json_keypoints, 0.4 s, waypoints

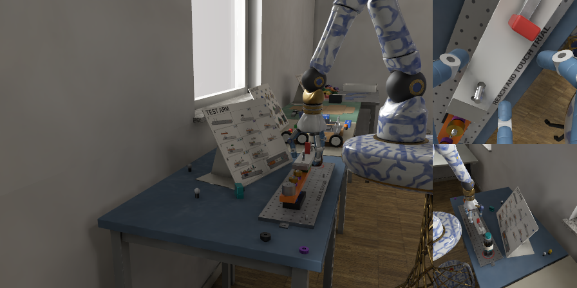R 326 92 119, 2 -11 -99, -100 -1 -2, 79, tips 0 -50 146, 40 23 147, -39 23 146. Base. Camera 154 1279 445, 38 -89 -24, -92 -39 -2
{"arm": {"points": [324.1, 105.5, 238.0, 375.7, 92.7, 119.7, 277.1, 91.6, 117.9], "thumb": [0.0, -50.4, 146.4], "index": [40.1, 23.3, 146.7], "middle": [-39.1, 22.6, 146.3]}, "base": [0.0, 0.0, 0.000]}

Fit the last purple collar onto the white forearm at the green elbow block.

{"arm": {"points": [322.7, 107.7, 258.8, 373.2, 94.9, 140.4, 276.8, 93.8, 138.7], "thumb": [0.0, -46.9, 146.4], "index": [40.3, 23.3, 146.3], "middle": [-39.5, 22.9, 146.3]}}
